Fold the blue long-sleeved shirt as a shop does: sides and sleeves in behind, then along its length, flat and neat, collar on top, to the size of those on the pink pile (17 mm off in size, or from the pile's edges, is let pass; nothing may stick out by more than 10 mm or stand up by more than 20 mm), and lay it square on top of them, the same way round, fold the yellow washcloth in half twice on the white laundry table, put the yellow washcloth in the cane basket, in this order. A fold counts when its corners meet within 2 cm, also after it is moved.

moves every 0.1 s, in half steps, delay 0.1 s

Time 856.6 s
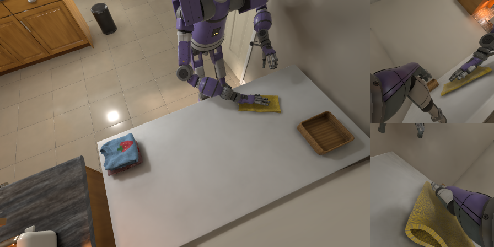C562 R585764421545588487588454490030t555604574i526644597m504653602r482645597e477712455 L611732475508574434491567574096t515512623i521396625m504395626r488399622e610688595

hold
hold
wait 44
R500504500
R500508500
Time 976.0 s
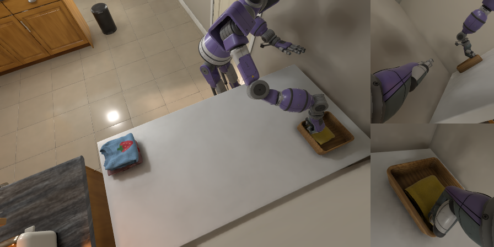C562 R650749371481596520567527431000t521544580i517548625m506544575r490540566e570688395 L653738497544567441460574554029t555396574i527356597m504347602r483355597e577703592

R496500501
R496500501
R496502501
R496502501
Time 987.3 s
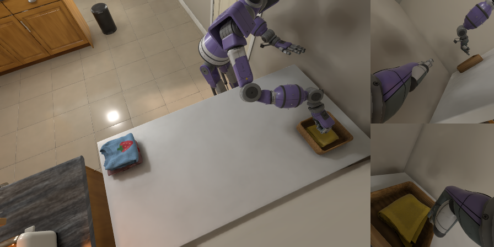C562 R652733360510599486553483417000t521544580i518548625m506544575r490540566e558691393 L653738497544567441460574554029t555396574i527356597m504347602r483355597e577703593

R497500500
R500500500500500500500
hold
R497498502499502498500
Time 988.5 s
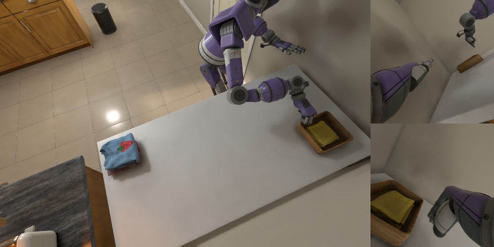C562 R635726368515593465534462414000t521544580i518548625m506544575r490540566e545694393 L653738497544567441460574554029t555396574i527356597m504347602r483355597e577703593

hold
hold
R526502498503504498500
R553504497506508495500
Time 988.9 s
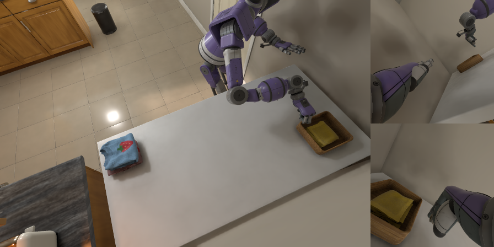C562 R639726368515593467532464412000t521544580i518548625m506544575r490540566e547695393 L653738497545567441460574554029t555396574i527356597m504347602r483355597e577703593

R570508497508512494500
R576512495510514493500e578506523
R576516495510514490500
R580520492512514489500
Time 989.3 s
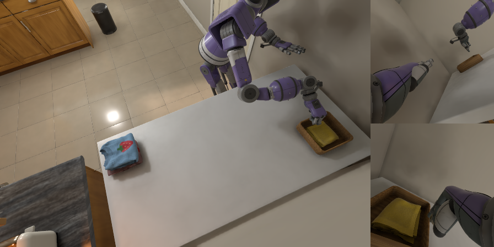C562 R656729367517595472520469407000t521544580i518548625m506544575r490540566e564696399 L653738497545567441460574554029t555396574i527356597m504347602r483355597e577703592

R581522491512514489500
R580524492508512491500
R572530493506506495500
R567534492
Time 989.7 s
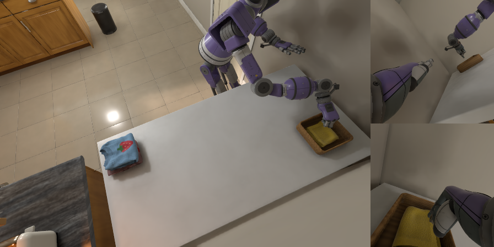C562 R671734365519595477512474404000t521544580i518548625m506544575r490540566e583694408 L653738497545567441460574554029t555396574i527356597m504347602r483355597e577703592

R561536491499500498500
R550534492
R528528497
R509522498
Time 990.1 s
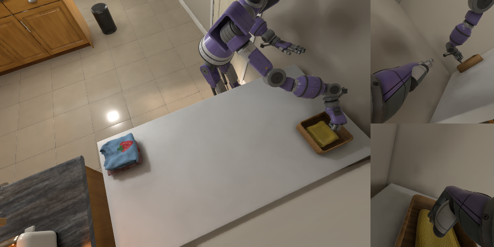C562 R681741364520595477512474404000t521544580i518548625m506544575r490540566e596688417 L653738497545567441459574554029t555396574i527356597m504347602r483355597e577703592

R499522498
R500522500
R500522500
R500518500
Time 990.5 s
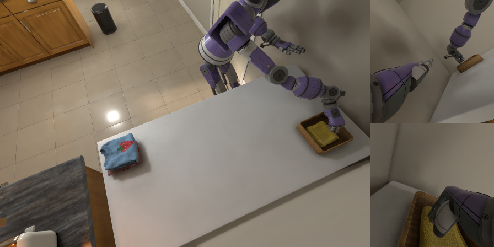C562 R681746364520595477512474404000t521544580i518548625m506544575r490540566e598688419 L653738497545567441460574554029t555396574i527356597m504347602r483355597e577703593

R500510500
hold
hold
R496500498
R495502496500502500500
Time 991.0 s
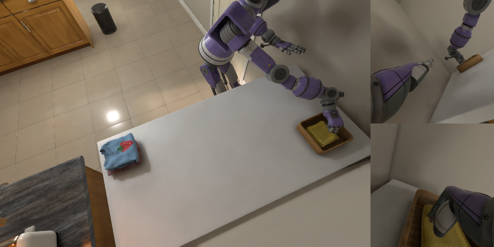C562 R681747364520595477512474404000t521544580i518548625m506544575r490540566e598688420 L653738497545567441460574554029t555396574i527356597m504347602r483355597e577703593

R493502498
R494500499
R493500498
R494500499
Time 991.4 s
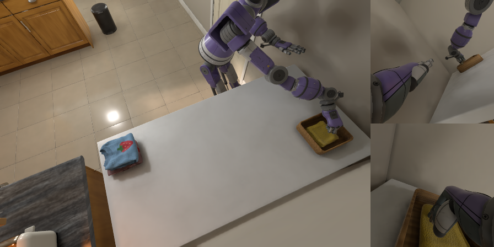C562 R680748363520595476511474404000t521544580i518548625m506544575r490540566e596689419 L653738497544567441460574554029t555396574i527356597m504347602r483355597e577703593

hold
hold
hold
R503492500
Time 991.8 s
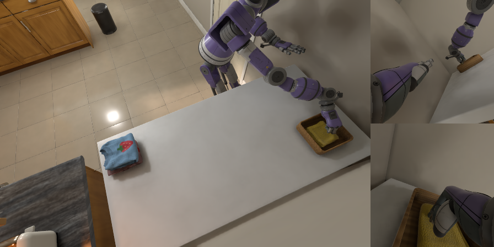C562 R679748363520595476511474404000t521544580i518548625m506544575r490540566e596690418 L653738497544567441460574554029t555396574i527356597m504347602r483355597e577703593

R506486501
R510490503
R514498505
R508506504
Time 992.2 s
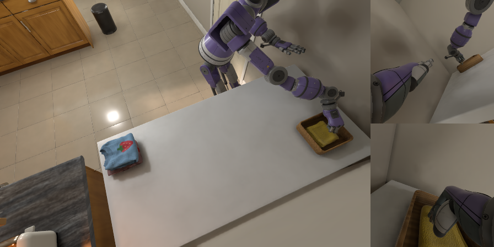C562 R682746364520595476511474404000t521544580i518548625m506544575r490540566e598688419 L653738497545567441460574554029t555396574i527356597m504347602r483355597e577703593

R501512502
R499512498
R500508500
R501506502502498499500
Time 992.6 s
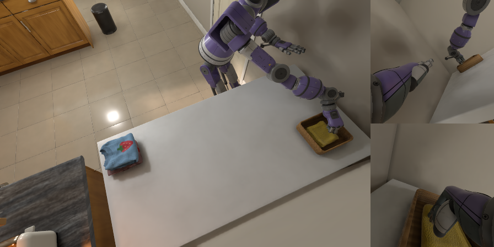C562 R681748364520595477511474404000t521544580i518548625m506544575r490540566e600687421 L653738497545567441460574554029t555396574i527356597m504347602r483355597e577703592

hold
R496500498
R493500498
R493500498
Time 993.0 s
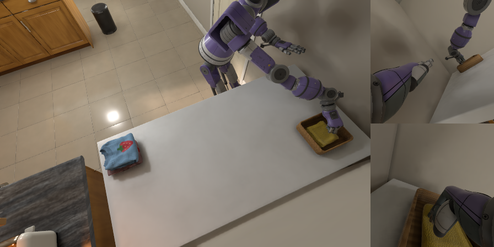C562 R681748364521595477512474404000t521544580i518548625m506544575r490540566e598688420 L653738497544567441460574554029t555396574i527356597m504347602r483355597e577703593

R493500498
R493500498
R494500499
R496500498
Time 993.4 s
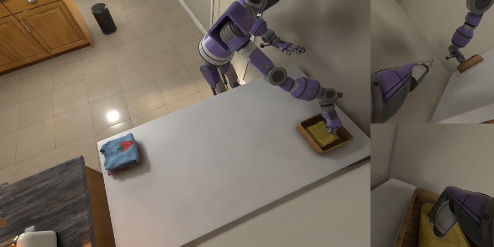C562 R679748363521595477512474404000t521544580i518548625m506544575r490540566e596690418 L653738497544567441460574554029t555396574i527356597m504347602r483355597e577703593

hold
hold
hold
R504492502498502501500
R507484502
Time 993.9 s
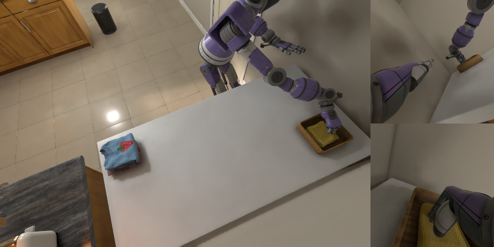C562 R680747364520595477511474404000t521544580i518548625m506544575r490540566e596690418 L653738497545567441460574554029t555396574i527356597m504347602r483355597e577703593

R512486503
R514496505
R511508504
R503516500
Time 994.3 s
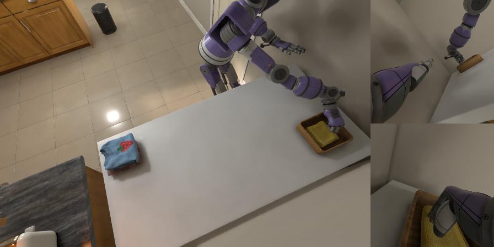C562 R682747364520595476511474404000t521544580i518548625m506544575r490540566e600687421 L653738497545567441460574554029t555396574i527356597m504347602r483355597e577703593

R500516500
R498514501
R501508502
R499504498
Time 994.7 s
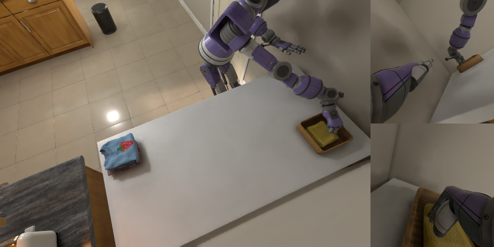C562 R682750364520595476511474404000t521544580i518548625m506544575r490540566e602685424 L653738497545567441460574554029t555396574i527356597m504347602r483355597e577703592

R497500500i499500500
R493502498
R493500498
R493500498
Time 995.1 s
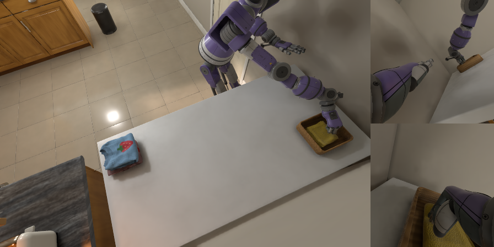C562 R681750364520595476511474404000t521544580i517548625m506544575r490540566e600687422 L653738497544567441460574554029t555396574i527356597m504347602r483355597e577703593

R493502498
R493502498
hold
hold
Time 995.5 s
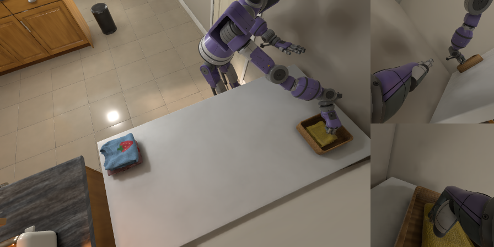C562 R680750364520595476511474404000t521544580i517548625m506544575r490540566e598689420 L653738497544567441460574554029t555396574i527356597m504347602r483355597e577703593

hold
R499486498
R497472500
R497468500e482500476
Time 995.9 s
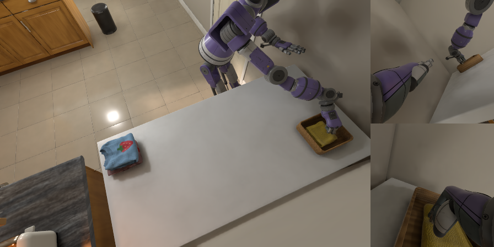C562 R679747363520595476511474404000t521544580i517548625m506544575r490540566e596690418 L653738497544567441460574554029t555396574i527356597m504347602r483355597e577703593

R498468501
R485472504504496505500
R468480507506492511500
R454484510507490515500
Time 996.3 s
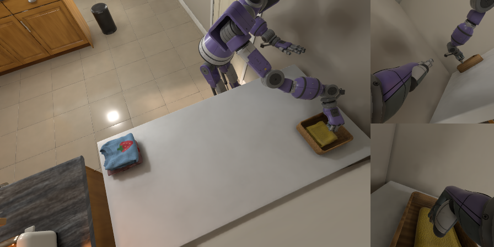C562 R675741365516597479516477404000t521544580i517548625m506544575r490540566e589691412 L653738497544567441460574554029t555396574i527356597m504347602r483355597e577703593

R450488513506488518500
R445492514507488520500
R445498514507488520500
R444504512507488520500
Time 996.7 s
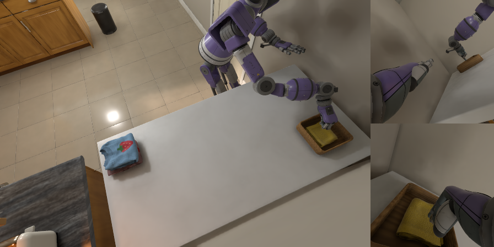C562 R662739368504599485528484405000t521544580i517548625m506544575r490540566e578695405 L653738497544567441460574553029t555396574i527356597m504347602r483355597e577703593

R446512511506488518500
R449518509505488516500e459504479
R456520508502490513500
R474518505
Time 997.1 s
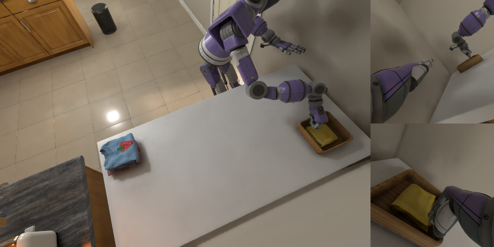C562 R652742370495599487536490407000t521544580i517548625m506544575r490540566e569696401 L653738497544567441460574554029t555396574i527356597m504347602r483355597e577703593

R491516502502498503500
R500514500
R503512500
R500508500
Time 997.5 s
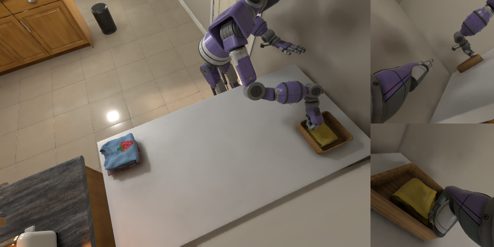C562 R651746370493599488537492407000t521544580i517548625m506544575r490540566e569697402 L653738497544567441460574554029t555396574i527356597m504347602r483355597e577703593

R500502500
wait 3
R500502500
R500506500
R503510500
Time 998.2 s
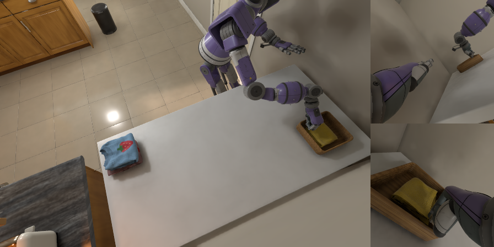C562 R651747370493599488537492407000t521544580i517548625m506544575r490540566e569698402 L653738497545567441460574554029t555396574i527356597m504347602r483355597e577703592

R503510500
R500510500
R498512501
R500510500
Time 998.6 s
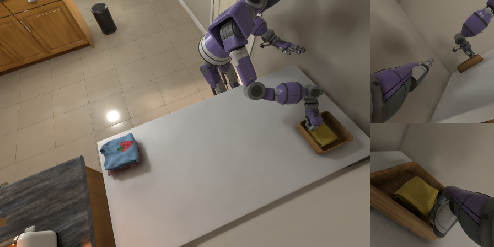C562 R651749370493599488537492407000t521544580i517548625m506544575r490540566e569698403 L653738497544567441460574554029t555396574i527356597m504347602r483355597e577703592

R500508500
R500506500
R500508500
R500510500
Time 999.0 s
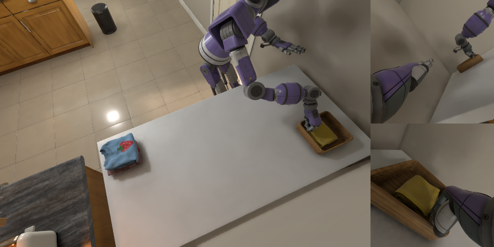C562 R651750370494599488537491407000t521544580i517548624m506544575r490540566e569698403 L653738497545567441460574554029t555396574i527356597m504347602r483355597e577703592

R500500500
R498498501i500501500
hold
hold
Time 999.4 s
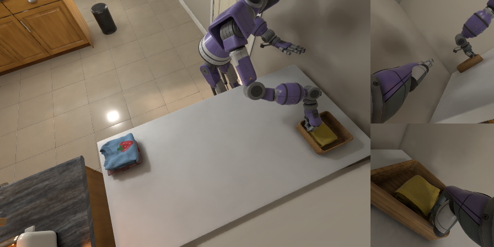C562 R651750370493599488537492407000t521544580i517546624m506544575r490540566e569699403 L653738497544567441460574554029t555396574i527356597m504347602r483355597e577703592

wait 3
Ri499503501
hold
Ri499504501
hold
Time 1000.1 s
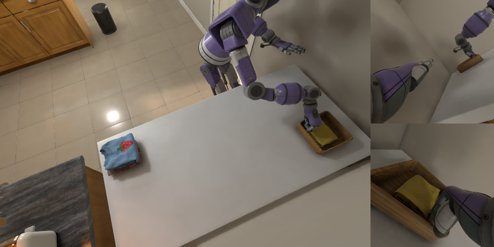C562 R651750370493599488537492407000t521544580i517547624m506544575r490540566e569699403 L653738497545567441460574554029t555396574i527356597m504347602r483355597e577703592

Ri499504501
hold
hold
Ri499505502
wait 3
R500492500i500501500
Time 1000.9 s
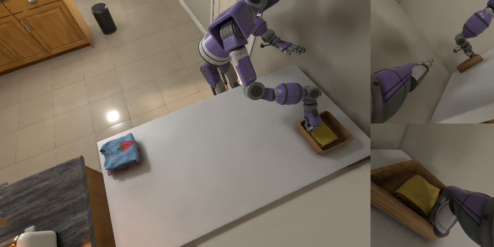C562 R651750370493599488537492407000t521544580i517551625m506544575r490540566e569699403 L653738497545567441460574554029t555396574i527356597m504347602r483355597e577703592

R500484500i500499500
R499478498
R499478498i500497499
R500478497
